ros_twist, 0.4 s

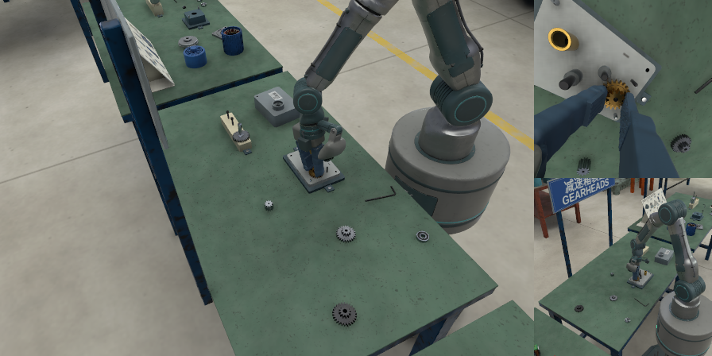R 365 -214 865, 0 17 -98, 3 98 17, 24. Base. Camera 1029 326 1717, -46 -53 -72, -71 70 -6

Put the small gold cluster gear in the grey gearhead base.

twist: {linear: {x: 0.000, y: 0.000, z: 0.000}, angular: {x: 0.01, y: 0.00, z: 0.00}}
gripper: {position: 0.039}
cmd_vel: {linear: {x: 0.000, y: 0.000}, angular: {z: 0.000}}
